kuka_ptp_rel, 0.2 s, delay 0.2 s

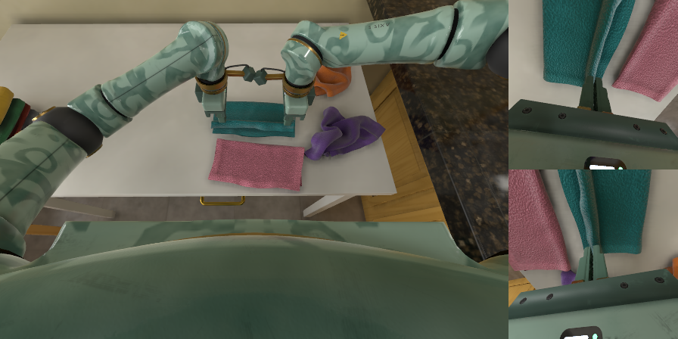R joints 97 25 -108 98 -120 85 -40, 475 -96 835, -1 0 -100, 100 0 -1, 3. L joints 63 22 -63 96 104 -130 19, 483 93 837, 0 0 -100, -100 -1 0, 3. Torso joints 283. Base. Head 0 69. Camera 145 0 1291, 36 0 -93, 0 -100 0

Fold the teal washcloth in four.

R: PTP_REL {A1 -1.20, A2 -1.46, A3 -0.15, A4 -2.13, A5 -0.24, A6 -0.72, A7 -0.11}
R: GRIP(6.5)
L: PTP_REL {A1 -1.52, A2 -2.76, A3 1.15, A4 -3.13, A5 -2.97, A6 0.21, A7 -1.70}
L: GRIP(6.3)
SET_torso({t1 0.8})
